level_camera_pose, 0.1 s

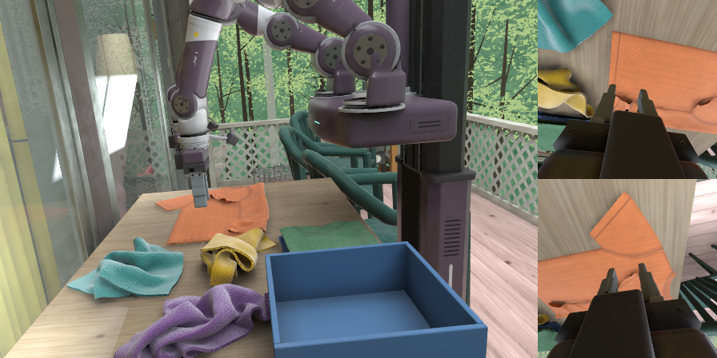R -257 279 1195, 1 100 0, -5 0 100, 39. L -180 283 927, 1 100 -1, -5 1 100, 41. Base. Camera 373, -2 26 97, 100 8 0
R436570549501600500495500600039 L455571482501600499495501600041 B500500500

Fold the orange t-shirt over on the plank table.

R435570549501600500495500600039 L454571482502600499495501600041 B521499501
